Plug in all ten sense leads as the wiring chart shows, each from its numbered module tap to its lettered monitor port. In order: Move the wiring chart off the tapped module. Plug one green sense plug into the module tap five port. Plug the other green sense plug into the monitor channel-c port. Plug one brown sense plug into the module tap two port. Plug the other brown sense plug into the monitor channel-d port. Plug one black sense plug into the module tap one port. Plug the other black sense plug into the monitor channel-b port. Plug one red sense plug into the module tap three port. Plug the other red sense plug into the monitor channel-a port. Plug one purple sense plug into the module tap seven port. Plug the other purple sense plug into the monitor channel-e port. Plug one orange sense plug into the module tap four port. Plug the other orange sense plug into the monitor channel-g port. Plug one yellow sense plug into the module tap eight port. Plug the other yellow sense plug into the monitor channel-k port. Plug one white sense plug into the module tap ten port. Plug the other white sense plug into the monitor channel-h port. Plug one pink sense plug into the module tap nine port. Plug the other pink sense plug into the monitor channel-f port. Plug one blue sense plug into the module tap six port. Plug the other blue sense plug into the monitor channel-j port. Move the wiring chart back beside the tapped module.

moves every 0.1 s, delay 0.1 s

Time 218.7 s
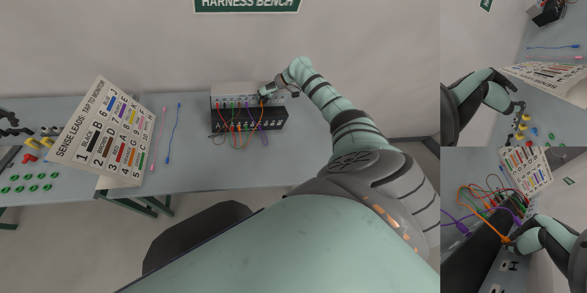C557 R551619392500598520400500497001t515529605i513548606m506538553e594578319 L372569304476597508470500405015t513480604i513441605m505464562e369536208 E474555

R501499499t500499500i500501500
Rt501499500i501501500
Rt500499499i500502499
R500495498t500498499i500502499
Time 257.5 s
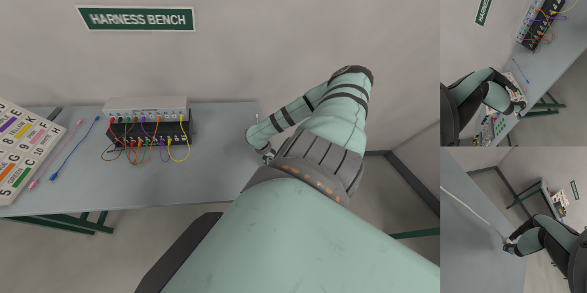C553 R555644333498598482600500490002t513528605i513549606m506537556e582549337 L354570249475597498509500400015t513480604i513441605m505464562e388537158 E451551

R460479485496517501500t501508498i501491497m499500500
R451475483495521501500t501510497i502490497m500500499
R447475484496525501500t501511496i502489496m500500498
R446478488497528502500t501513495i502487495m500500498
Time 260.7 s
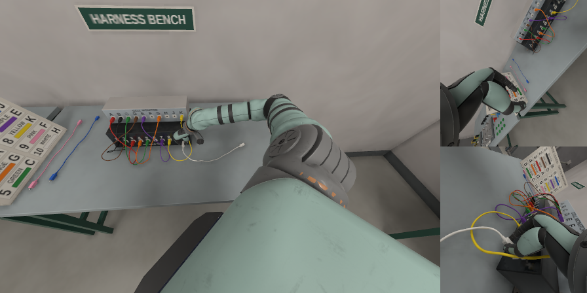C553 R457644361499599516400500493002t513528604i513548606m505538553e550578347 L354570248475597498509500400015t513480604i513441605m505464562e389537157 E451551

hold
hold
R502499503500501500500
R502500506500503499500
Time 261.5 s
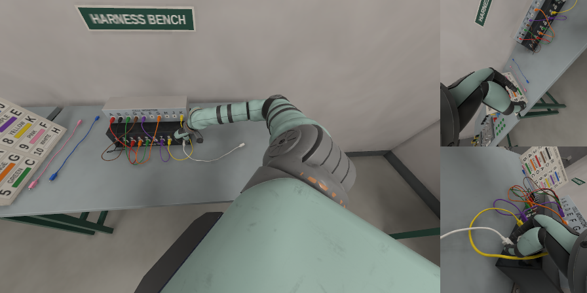C553 R457645364500599516400501496002t513528604i513548606m506537554e549578348 L354570248475597498509500400015t513480604i513441605m505464562e389537158 E451551

R502498504t501508498m500500501
Rt501510498i502490497
R501499502t501511497i502488496m500501500
Rt501512496i502487495m500501499
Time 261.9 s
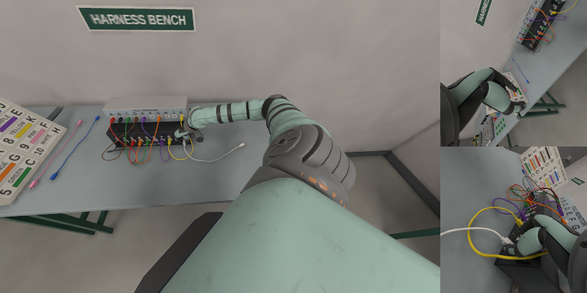C553 R457645365500599516400501496002t513528605i514548606m506537554e548578348 L354570248475597498509500400015t513480604i513441605m505464562e389537158 E451551

Rt501514495i502485494
Rt501515495m500500499
R501498502t501518494i503483493
R501497503i503482493
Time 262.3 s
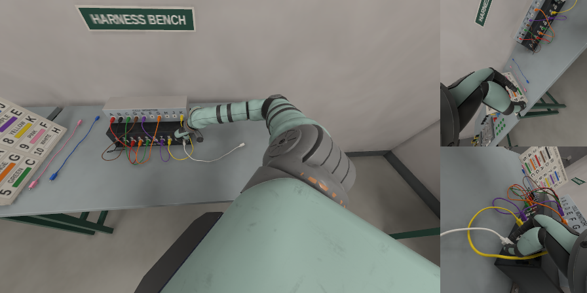C553 R457645365500599516400501496002t513528605i514547606m506538553e548578348 L354570248475597498509500400015t513480604i513441605m505464562e389537158 E451551

R501497503
Ri501482492
hold
hold
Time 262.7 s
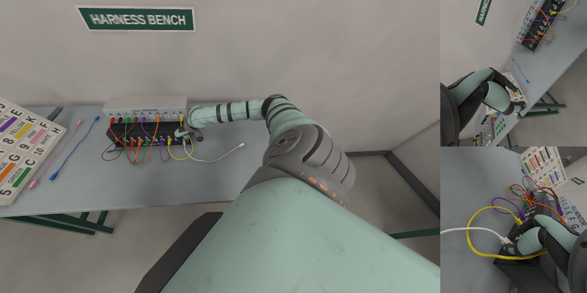C553 R457644365500599516400501496002t513528605i514547606m506538553e548577348 L354570248475597498509500400015t513480604i513441605m505464562e388537158 E451551

hold
hold
R501498504t503527489i505474487
R500498505500500501500t504533483i507468481
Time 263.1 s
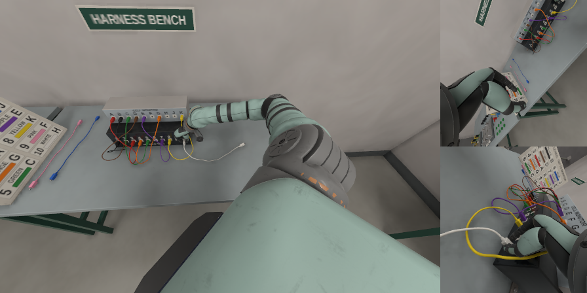C553 R457644366500599516400501496001t514528605i514546606m506538553e548577348 L354570249475597498509500400015t513480604i513441605m505464562e389537158 E451551

R501499506t504534482i507468480
R502500507501500500500
R502500508
R502500508
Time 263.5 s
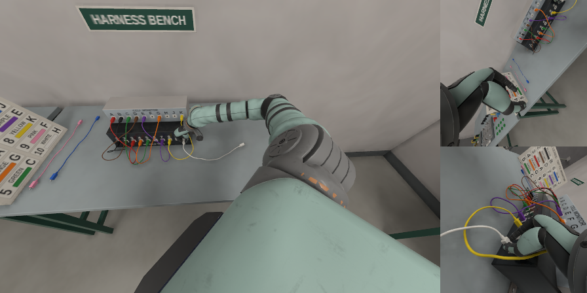C553 R457644367500599516400500495001t515529605i514546606m506538553e548577349 L354570249475597498509500400015t513480604i513441605m505464562e389537159 E451551

R503500508
R504500508
R503499506
R503498506
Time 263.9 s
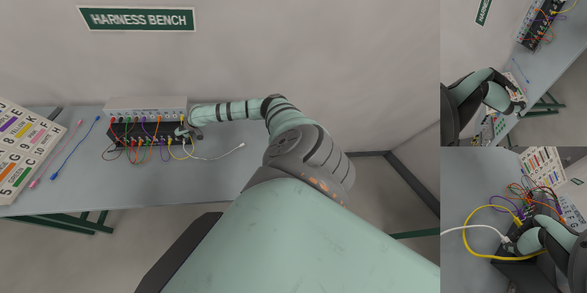C553 R457644367499599516400500495001t515529604i514547606m506538553e548577349 L354570249475597498509500400015t513480604i513441605m505464562e389537158 E451551

R502499506
R501499506
hold
R502499506t502533482i507466479
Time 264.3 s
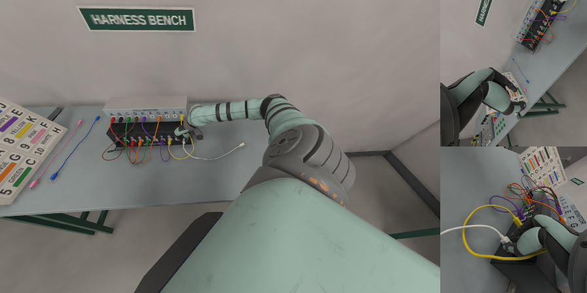C553 R456644368500599516400500495001t516529605i514547606m506538553e547577349 L354570249475597498509500400015t513480604i513441605m505464562e388537159 E451551

hold
hold
R502499502500500500500t501530485i506470482
R502498499t499516494i502485493m500499504
R501498499t498498499i499504498m500499507
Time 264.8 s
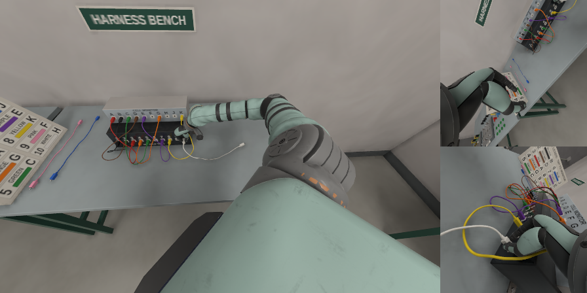C553 R457644367500599516400500495001t514529604i513547606m506538554e548577349 L354570249475597498509500400015t513480604i513441605m505464562e389537158 E451551

Rt498491500i499511499m500499505
Rt498490500i499513499
R501496499t499491500m500500502
R501484496t500496500i500504500
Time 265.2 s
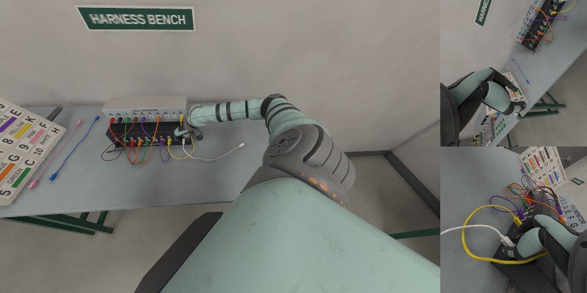C553 R457644366500599516400500495015t513520604i512559605m506537559e548577348 L354570248475597498509500400015t513480604i513441605m505464562e389537157 E451551

R502469494500502501500t500499500i500500501
R506455495500507500500t500501500m500500502
R513448497500512500500
R531460500500517500500i500499500
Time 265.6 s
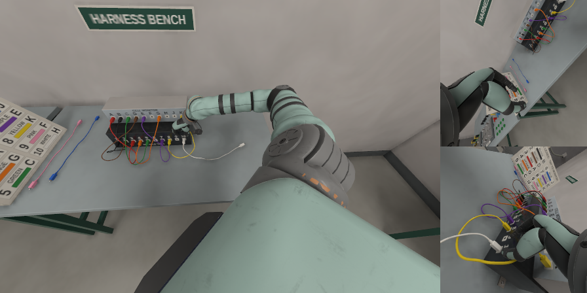C553 R461624365501599517400500509016t513520604i512559606m506536562e554567350 L354570248475597498509500400015t513480604i513441605m505464562e389537157 E451551

R549477503500520500500
R559489504501520500500
R562497504500520499500
R563499504500519499500
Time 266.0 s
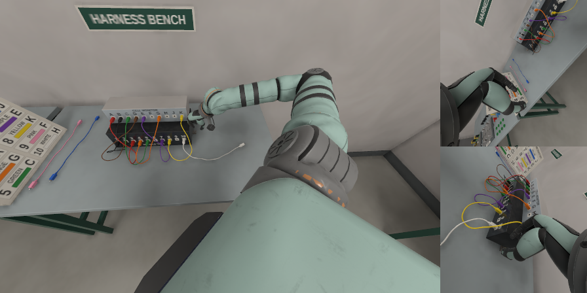C553 R483620367506598517406499535015t513520604i513559606m506536562e572552345 L354570248475597498509500400015t513480604i513441605m505464562e388537158 E451551

R562500504500519499500
R561505504500520499500
R560512504500520499500
R556522504501520499500
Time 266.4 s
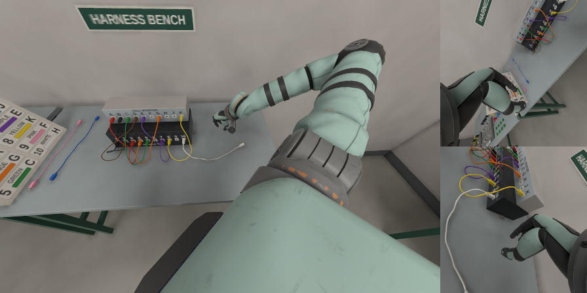C553 R510623369511598515421500561015t513520604i513559606m506536562e580533337 L354570248475597498509500400015t513480604i513441605m505464562e388537158 E451551

R551532503501520499500
R545538503500518499500
R537539503500516499500
R522533501500510499500
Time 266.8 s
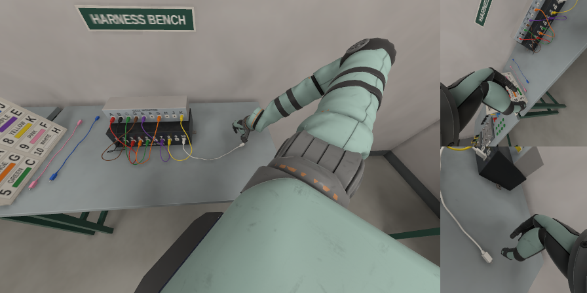C553 R531641371516598511442500582015t513520604i513559606m506536562e583539336 L354570248475597498509500400015t513480604i513441605m505464562e388537158 E451551

R509525499500504499500
R503514499
R500504499
R500500499501500500500
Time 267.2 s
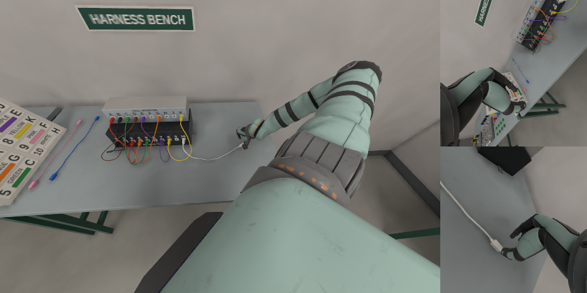C553 R532647371517598511443501582015t513520604i513559606m506536562e585547336 L354570249475597498509500400015t513480604i513441605m505464562e388537158 E451551

hold
hold
R500509497500501500500
R500519496
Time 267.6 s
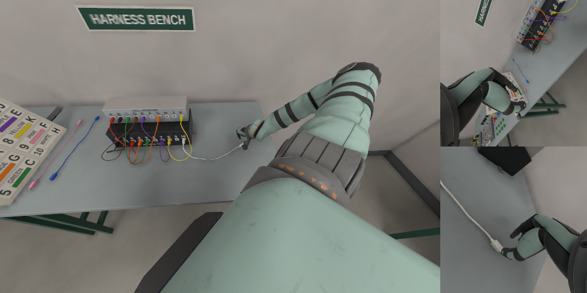C553 R532649371517598511444500583015t513520604i513559606m506536562e585549336 L354570249475597498509500400015t513480604i513441605m505464562e388537158 E451551

R500518497500501500500
R500512498
R500506499
R501502500
